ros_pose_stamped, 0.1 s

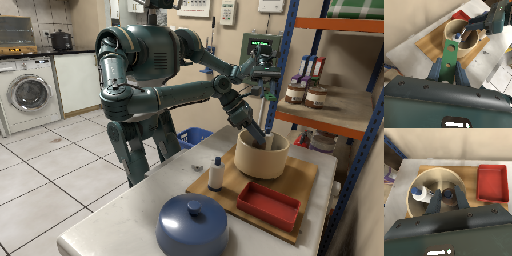R 605 -121 1006, 68 23 -69, 32 -95 0, 33. L 536 108 1082, 41 -58 -70, -82 -58 0, 31. Base. Camera 788 -804 1325, -50 76 -41, 82 57 6
right_pose: {position: {x: 0.6052, y: -0.1210, z: 1.0056}, orientation: {x: -0.908, y: -0.152, z: -0.385, w: 0.063}}
right_gripper: {position: 0.0328}
left_pose: {position: {x: 0.5364, y: 0.1082, z: 1.0818}, orientation: {x: 0.818, y: -0.424, z: 0.346, w: 0.178}}
left_gripper: {position: 0.0314}
base: {forward: 0.0000, left: 0.0000, turn_left: 0.000}

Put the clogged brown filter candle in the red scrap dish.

right_pose: {position: {x: 0.6051, y: -0.1215, z: 1.0057}, orientation: {x: -0.908, y: -0.151, z: -0.385, w: 0.063}}
right_gripper: {position: 0.0011}
left_pose: {position: {x: 0.5364, y: 0.1083, z: 1.0819}, orientation: {x: 0.818, y: -0.424, z: 0.346, w: 0.178}}
left_gripper: {position: 0.0005}
base: {forward: 0.0000, left: 0.0001, turn_left: 0.000}
